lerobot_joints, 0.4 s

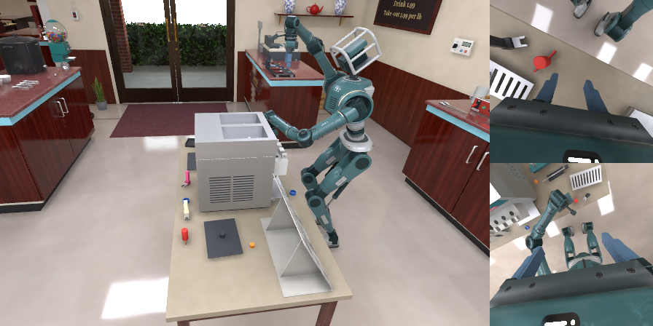R joints 142 -4 -106 43 141 -115 52, 416 14 611, 0 0 -100, 0 -100 0, 110. L joints 55 13 -62 78 65 -101 -102, 458 39 98, -20 -8 -98, -39 92 0, 50. Torso joints 362. Base. Camera 597 1692 944, 2 -85 -52, -100 -5 3
{"right_j1.pos": 142.4, "right_j2.pos": -4.5, "right_j3.pos": -105.9, "right_j4.pos": 42.9, "right_j5.pos": 141.0, "right_j6.pos": -115.1, "right_j7.pos": 51.6, "right_grip.pos": 100, "left_j1.pos": 55.3, "left_j2.pos": 13.4, "left_j3.pos": -62.0, "left_j4.pos": 77.6, "left_j5.pos": 64.9, "left_j6.pos": -101.3, "left_j7.pos": -102.1, "left_grip.pos": 45, "t1.pos": 361.7, "forward.pos": 0.0, "left.pos": 0.0, "turn_left.pos": 0.0}

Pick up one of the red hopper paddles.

{"right_j1.pos": 142.4, "right_j2.pos": -4.4, "right_j3.pos": -105.9, "right_j4.pos": 42.9, "right_j5.pos": 141.0, "right_j6.pos": -115.1, "right_j7.pos": 51.6, "right_grip.pos": 100, "left_j1.pos": 56.1, "left_j2.pos": 8.0, "left_j3.pos": -63.9, "left_j4.pos": 71.5, "left_j5.pos": 63.7, "left_j6.pos": -99.6, "left_j7.pos": -104.3, "left_grip.pos": 45, "t1.pos": 361.7, "forward.pos": 0.0, "left.pos": 0.0, "turn_left.pos": 0.0}
